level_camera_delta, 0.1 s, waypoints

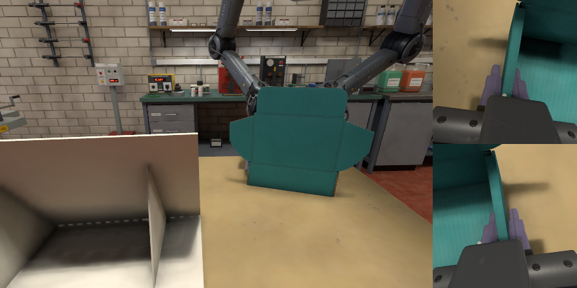R 113 335 660, -18 86 -48, -96 -5 27, 15. L 342 336 596, -10 86 -49, -96 5 28, 15. Base. Camera 364, 0 36 93, 100 1 0

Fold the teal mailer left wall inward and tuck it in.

R499505501498500501521 L502505498497500499521 B500500500
